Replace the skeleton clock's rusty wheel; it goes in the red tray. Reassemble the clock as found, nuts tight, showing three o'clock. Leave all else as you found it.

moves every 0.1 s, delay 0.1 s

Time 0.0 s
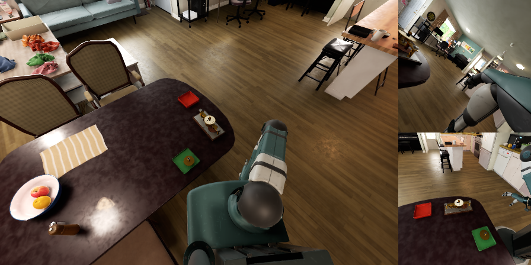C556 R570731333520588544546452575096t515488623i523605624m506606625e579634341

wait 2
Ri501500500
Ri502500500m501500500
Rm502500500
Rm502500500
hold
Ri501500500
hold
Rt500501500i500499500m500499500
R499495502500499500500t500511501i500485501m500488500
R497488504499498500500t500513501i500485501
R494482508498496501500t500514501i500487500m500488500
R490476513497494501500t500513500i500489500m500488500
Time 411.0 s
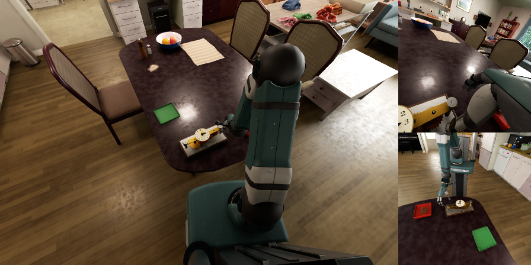C556 R537682383470593519544496590075t515502624i524590625m506593625e542550327

R488492496501488491500t500512500i500488500m500488500
R487493495501486490500t500511500i500488500m500488500
R487494496501486490500t500510500i500495500m500489500
R486495496501485490500t500503500i500495500m500495500
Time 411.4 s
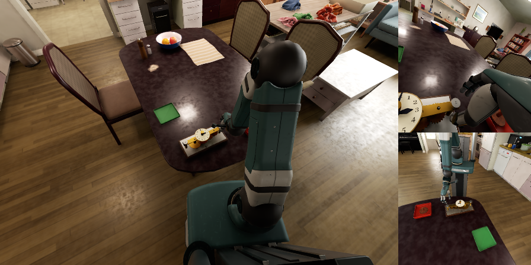C556 R533679382480597515525490596045t515516624i524574626m506577625e540547323

R486495495501485489500t500502500i500498500m500496500
R486496495501485490500t500499500i500499500m500499500
R486497495502485490500t500506499i500497499m500496499
R485497495502485490500t500503500i500499500m500499500
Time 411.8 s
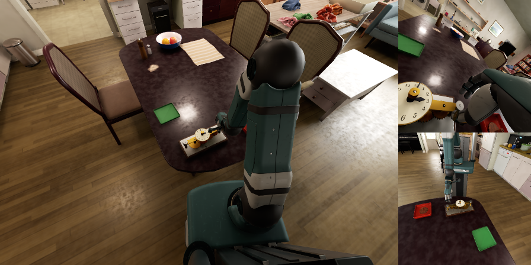C556 R527677380492599514502486599038t515519624i524572625m506572625e537545320

R486497495502485490500t501508499i499496499m500496499
R486497495502485489500t500500501i500501500m500501500
R486498494502485489500t500499500
R485499494502485490500
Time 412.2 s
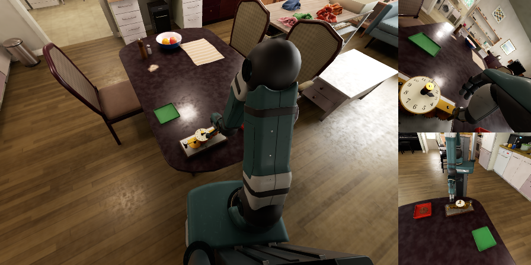C556 R522676378505598517477485596031t515524624i523570625m506570625e534544318

R486499494502485490500
R486500494503485490500
R486500494503485490500
R486500494503485489500
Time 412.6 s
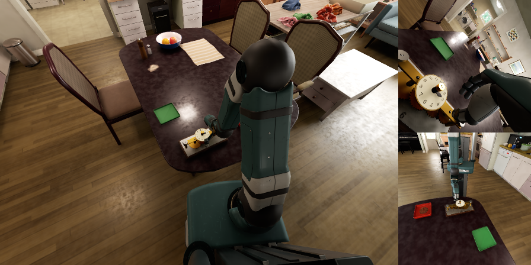C556 R517676375516596523454487588034t515523624i524571625m506571625e530543317

R486500494503485489500
R487502494504485490500
R487503494504486491500
R489503495503488492500
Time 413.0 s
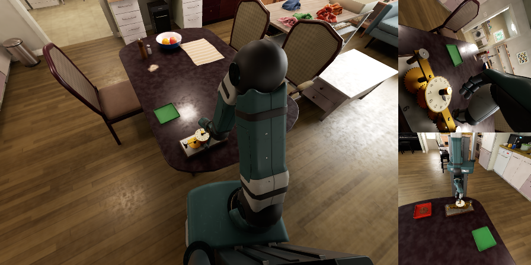C556 R512676373525591532434492575034t515522624i524571625m506571625e527543316

R490503495503489493500
R492505496502491494500
R494507497501493495500
R496506498501496497500
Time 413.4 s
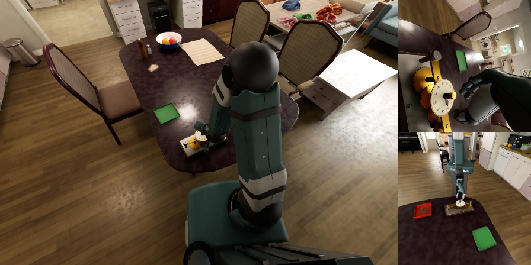C556 R508678372529587539423497563034t515522624i524571625m506571625e524545317

hold
hold
R500500500500500500500
hold
R498500501
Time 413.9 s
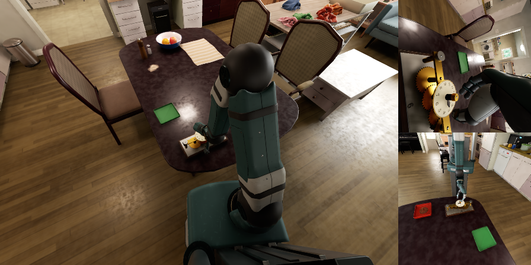C556 R507679372529586541421498561034t515522624i524571625m506571625e523546318

R493500504500499500500
R492500505500498500500
hold
hold
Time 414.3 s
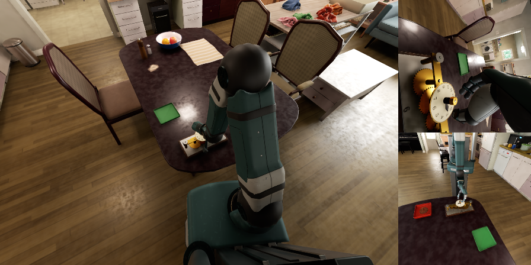C556 R505679373529586541420498560034t515522624i524571625m506571625e522546319

hold
R500505500
R500510500
R500512500
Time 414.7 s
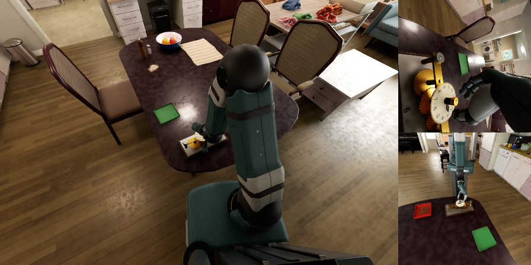C556 R505680373529586541420498560034t515522624i524571625m506571625e521547320

R501510499
R500506499
R500502500
hold
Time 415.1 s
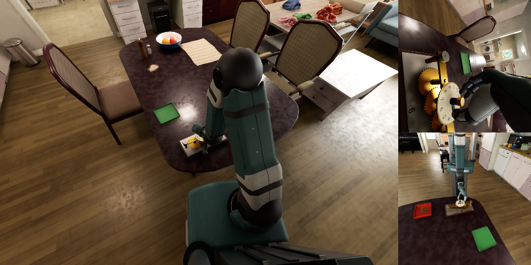C556 R505684373529586541420498560034t515522624i524571625m506571625e520550323

hold
Rt500504500i500496500m500496500
hold
Rt500504500m500496500
Rt500504500i500496500m500496500
Rm500496500
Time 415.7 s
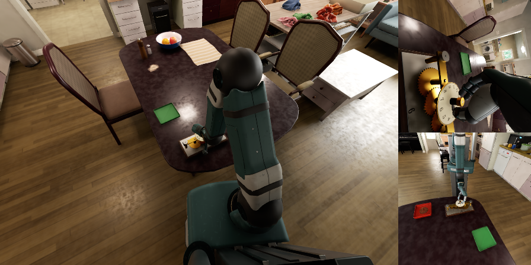C556 R505684373529586541420498560027t515526624i524567625m506568625e520550323

Rt500503500i500496500m500496500
Rt500503500i500496500m500496500
Rt500503500i500496500m500496500
Rt500504500i500496500m500496500
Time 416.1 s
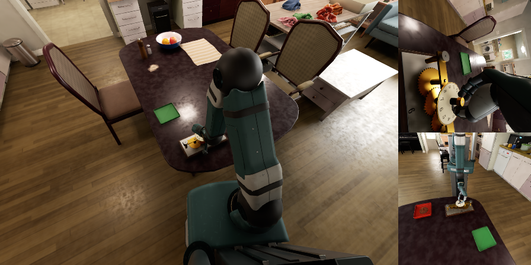C556 R505684373529586541420498560018t515530624i524563625m506563625e520550323

Ri500496500m500496500
Rt500504500i500500501m500501500
Rt500504499i499498499m500498499
Rt501513496i499494498m500493497
Rt502520492i498489496m500489495
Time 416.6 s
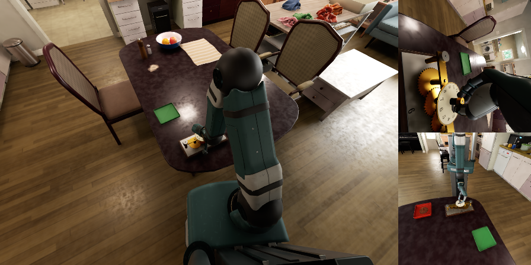C556 R505684373529586541420498560012t516533624i524560625m506561625e520550323

R500500501499502501500t501516494i499492497m500491496
R501499502492511508500t501516494i498491497m500491496
R501498504485521514500
R502498504484527518500
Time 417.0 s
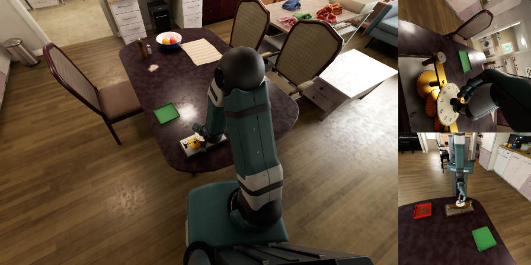C556 R505684373526591531427497569010t515535624i524559625m507559625e521549322

R503498504486528519500t502517494
R503498503488529519500t504518494m499491497
R504498503491529519500t505520493i498491497m499490496
R505499502494529520500t507523491i498490496m499488495
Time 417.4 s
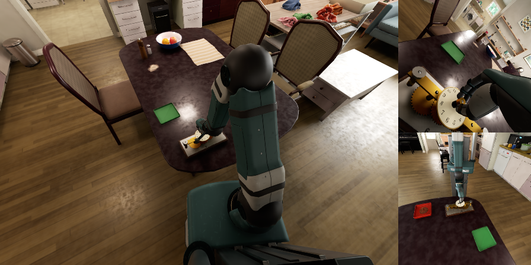C556 R505684373505600505463497593008t512535624i523557625m507559625e524548321

R505499501496529521500
R505500500498528522500t509523491
R505500499500528523500i498490496
R505501498502527524500
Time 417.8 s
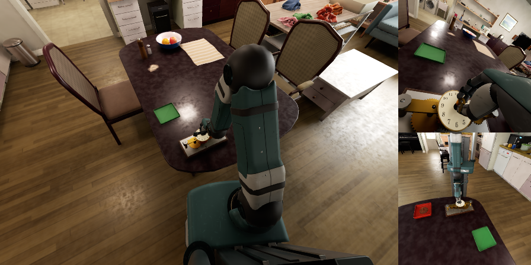C556 R505684373475597505505497600008t510535623i524557625m507559625e525549323

R504502498504524523500t512523491
R503501498503515515500
R501501500502506506500t514522491i497488495
hold
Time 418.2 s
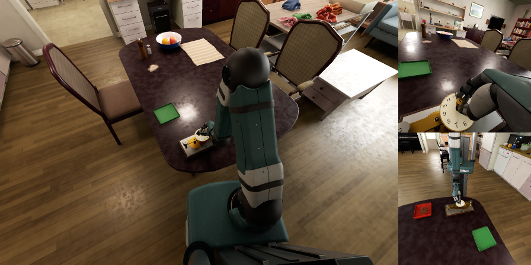C556 R506684373454587518533498594006t509537623i524558625m507558625e526553327

R500500501500500500500t515522491
hold
Rt516522491i497487494m498488494
R500500500
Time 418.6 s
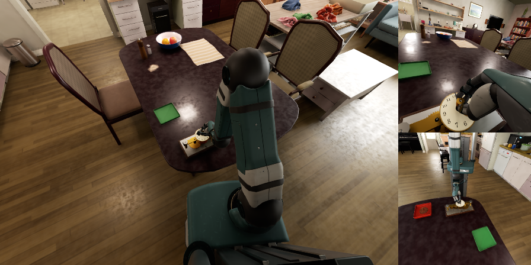C556 R506684373453587518533498594006t509537623i524558625m507558625e526553328

Rt517522490
hold
hold
Rt513519493i496487495m500491496
Rt506508498i498495498m500496498
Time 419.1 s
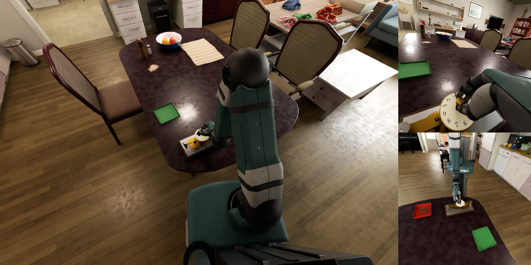C556 R506684373453587519533498594006t511537622i525559625m506557624e526553328

Rt500499500i500501500m500501500
Rt500497500i501502500m500503500
Rt501496500i500504500m500505500
Rt503490501i500509500m500511501
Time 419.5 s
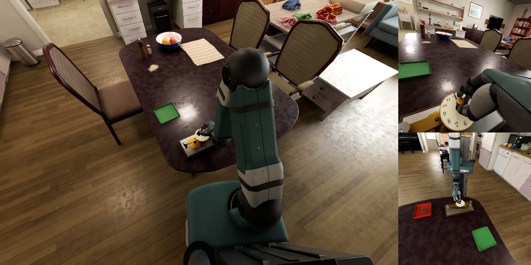C556 R506684373453587519533498594010t509535623i525561625m506558624e526553328

Rt505489501i499507500
Rt505492501
Rt503497501i499501500
Rm501500500
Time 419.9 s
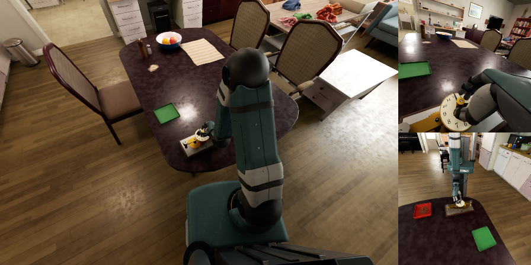C556 R506684373453586519533498594029t514525624i525569625m506569625e526553328

R500500500500499499500
R498499501498490490500
R496498503496478478500
R495498503497470472500
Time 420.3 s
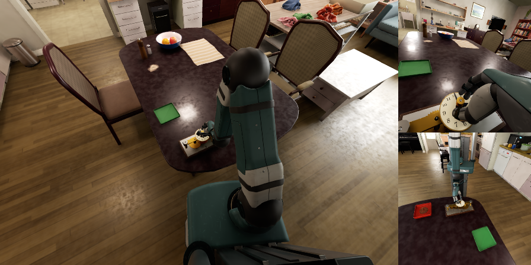C556 R506684373458589515528497596030t515524624i524569625m507569625e526552326

R495498501499467472500
R495499500502466474500
R496499499506465475500
R496500498510465476500
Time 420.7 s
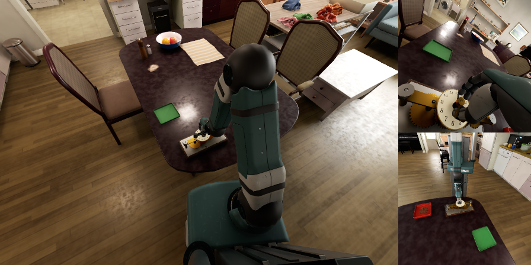C556 R506684373494600502480497598030t515524624i524569625m507569625e525548322

R496501497513466477500
R497502496516467478500
R497502495519468478500
R498501496515479485500
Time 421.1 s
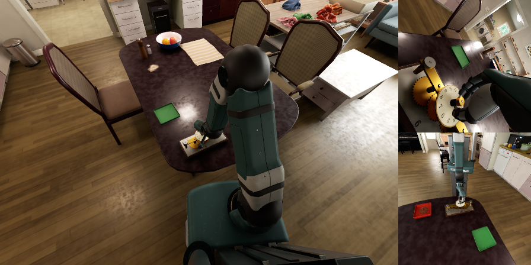C556 R505684373523594525434496575030t515524624i524569625m507569625e522548321

R499501498506492494500
hold
R500500500500500500500
hold
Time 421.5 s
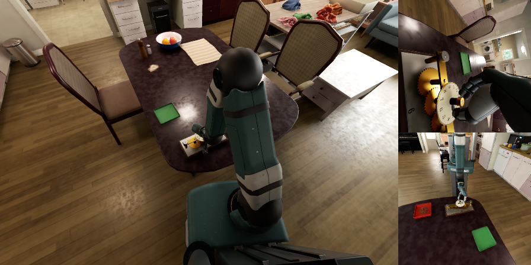C556 R505684373529586541420498560030t515524624i524569625m507569625e520550323

Rt500504500i500496500m500497500
Rt500505500i500495500m500495500
Rt500505500i500495500
Rt500505500i500495500m500495500
Rt500504500i500495500m500495500
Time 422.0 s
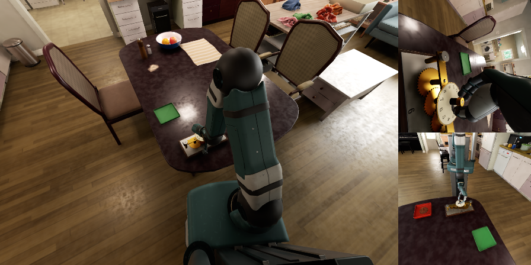C556 R505684373529586541420498560020t515529624i524564625m507564625e520550323

Rt500504500i500495500m500495500
Rt500504500i500495500m500495500
Rt500500499i500499500m500495500
Rt501508497i499495498m499497498
Rt502518494i498491496m499493496
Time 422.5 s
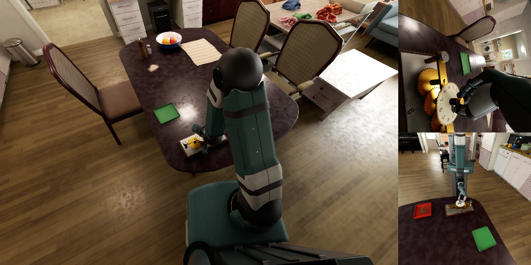C556 R505684373529586541420498560013t515532624i524560626m507559626e520550323

Rt502523492i497489496m499491495
R501499501493509506500
R501498503486520513500t503519493
R502497504484526517500t504518494
R503498504485528519500t505521492i499489496
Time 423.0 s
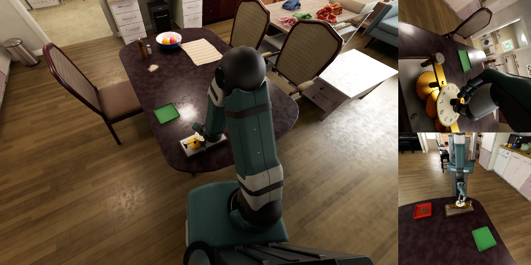C556 R505684373525593529429497571010t513534624i523559625m506559625e522549322

R504498503488529519500t505523491i499489496m499489495
R504499503491529519500t505524491
R504499502493529520500t506523491i497489496
R504499502495529521500
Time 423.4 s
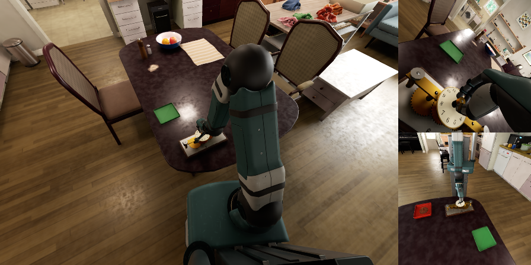C556 R505684373503600504466497594007t512536623i525557625m506558624e524548321

R504500501498528521500
R505500500500528522500
R505501499502528524500t512522491m500488495
R505502498504526525500
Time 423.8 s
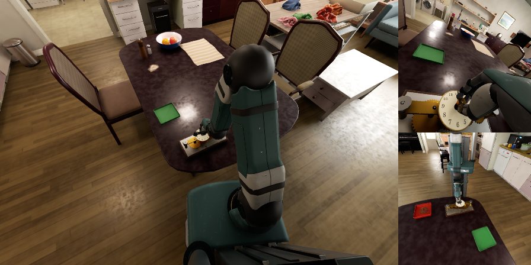C556 R505684373473596505508497600006t509536623i524556625m506559625e526549323

R504502498503517517500t514522491i497489495
R501501500502507507500
Rt514521492i497486494m499490495
hold
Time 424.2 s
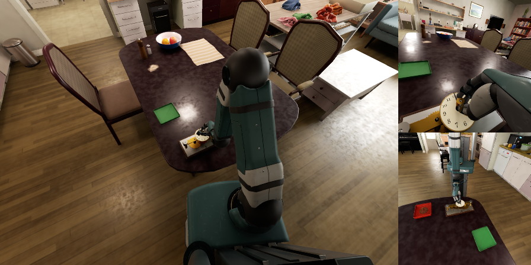C556 R506684373453587518533498594006t509538622i524558626m506557624e526553328

R499500501500500500500
Rt515521492
hold
R499500501t516521491i496485493
R500500500
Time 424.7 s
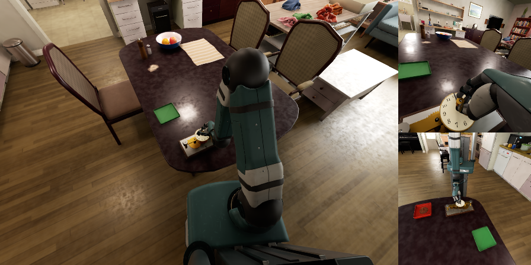C556 R506684373453586519534498594005t510537623i525559625m505556624e526553328

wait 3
Rt516521491i496483493m500491496
Rt509511497i497491497m500496498
Rt499500500i499500500m500499500
Rt500498500i500502500m500502500
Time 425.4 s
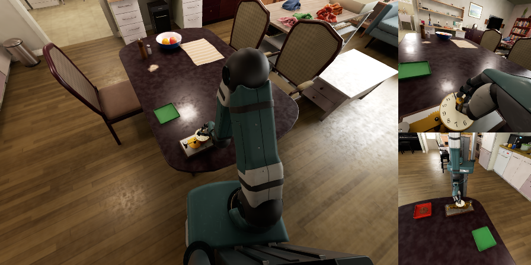C556 R506684373453586519534498594006t511537623i525560626m505557624e526553328

Rt501496500i500504500m500504500
Rt503489500i500510499m500512500
Rt505474501i499522499m500523501
Rt505464501i499530500m501529502
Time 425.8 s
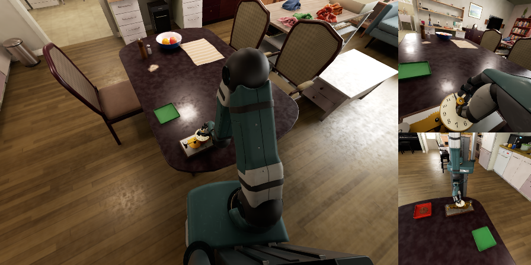C556 R506684373453586519534498594022t511529623i525567625m505565624e526553328

Rt503473501i499524500m501526501
Rt501486500m501515500
Rt500497500
hold
